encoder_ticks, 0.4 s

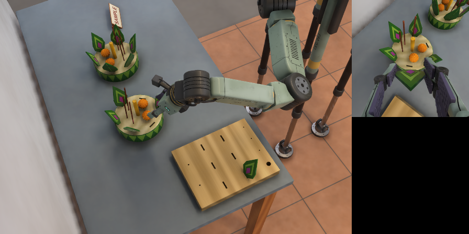R joints -70 80 56 89 78 95 36, 762 180 918, 33 -49 -81, -83 -56 0, 55. Torso joints 553. Base. Camera 933 844 1913, -17 -51 -84, -91 42 -7
1248,2957,2688,3056,2940,3128,2459,55,553,0,0,2048

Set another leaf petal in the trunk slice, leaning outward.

1294,2913,2734,3009,2956,3119,2583,55,554,0,0,2048
